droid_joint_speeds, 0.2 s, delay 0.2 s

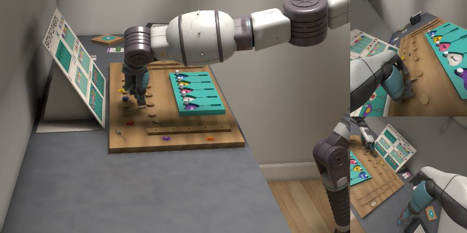R joints 26 143 -35 123 -22 7 153, 537 -546 283, 0 0 -100, 100 0 0, 119, tips 21 -14 152, 30 130 154, 6 130 155. L joints 102 3 -81 34 115 -71 -77, 881 -119 42, -4 -6 -100, 15 99 -7, 7, tips 24 -38 133, 26 -78 135, 9 -54 93. Torso joints 441. Camera 1542 1374 696, -43 -81 -40, -88 47 0

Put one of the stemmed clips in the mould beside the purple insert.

[0.00, 0.00, 0.00, 0.00, 0.00, 0.00, 0.00, 0.00, 0.000, 0.000, 0.000, 0.000, 0.000, 0.000, 0.000, 0.000, 0.000, -0.05, -0.02, 0.02, -0.04, -0.02, 0.04, -0.02, 0.94, 0.000, 0.000, 0.000, 0.000, 0.000, 0.000, 0.000, 0.000, 0.000, 0.000]
